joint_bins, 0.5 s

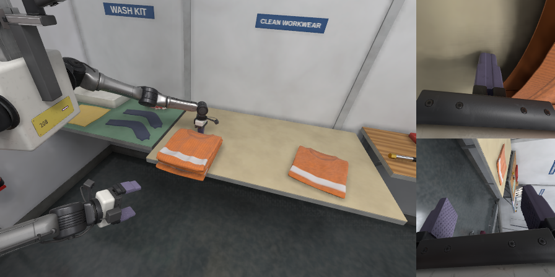R joints 87 77 -121 127 120 10 -140, 444 -253 1017, 64 69 -34, 23 25 94, 94. L joints 53 32 -41 34 53 -79 -27, 625 474 819, -1 -4 -100, -33 -94 4, 0. Torso joints 396. Base. Camera 675 -665 1555, 0 82 -57, 100 3 5

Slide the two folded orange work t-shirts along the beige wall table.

128 128 128 128 128 128 128 255 116 133 129 159 127 121 152 0 128 128 128 128
